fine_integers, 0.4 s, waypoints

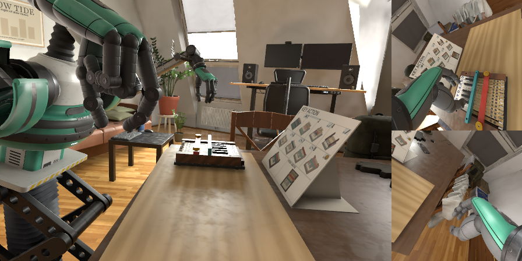R 420 -383 304, 1 0 -100, 100 -1 1, 22, tips 15 28 124, 24 65 125, 6 65 125, -10 40 66, -22 39 59. L 434 439 267, 0 1 -100, -74 68 1, 40, tips 15 -19 124, 24 -74 125, 6 -74 125, -10 -41 66, -21 -40 59. Base. Camera 545 -659 352, -12 97 -20, 99 14 5
41953,-38326,30358,22250,22065,124,2202,1452,2812,12428,2374,6524,12532,616,6502,12494,-988,3982,6568,-2153,3886,5941,43430,43858,26671,-12584,28709,134,4017,1514,-1921,12435,2404,-7426,12529,633,-7448,12537,-987,-4050,6574,-2112,-3951,5901,0,0,0

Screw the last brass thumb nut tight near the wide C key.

41973,-38341,30344,22250,22065,129,2205,1421,2787,12429,2371,6492,12531,619,6505,12491,-993,3978,6561,-2131,3880,5943,44093,41281,28899,-17422,26050,129,4027,1477,-1874,12438,2382,-7509,12578,547,-7430,12540,-992,-4048,6575,-2164,-3951,5838,-7,-17,1
